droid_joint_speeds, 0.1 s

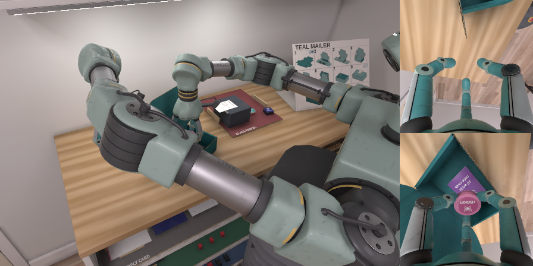R joints 91 11 -80 80 -134 125 97, 537 -15 105, -1 0 -100, -31 95 0, 41, tips 0 -27 146, 26 15 146, -25 15 146. L joints 111 21 -111 57 -102 111 -164, 620 198 169, -3 0 -100, -94 -35 3, 48, tips 0 32 146, 28 -16 147, -27 -16 147. Torso joints 258. Base. Camera 117 521 650, 45 -65 -62, -81 -59 3

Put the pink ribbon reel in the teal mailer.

[-0.28, -0.16, -0.04, -0.21, -0.13, -0.24, 0.19, 0.82, 0.000, 0.000, 0.000, 0.000, 0.000, 0.000, 0.000, 0.000, 0.000, 0.00, -0.01, 0.00, -0.01, 0.00, 0.00, 0.00, 0.66, 0.000, 0.000, 0.000, 0.000, 0.000, 0.000, 0.000, 0.000, 0.000, -0.001, 0.000, 0.000, 0.00]
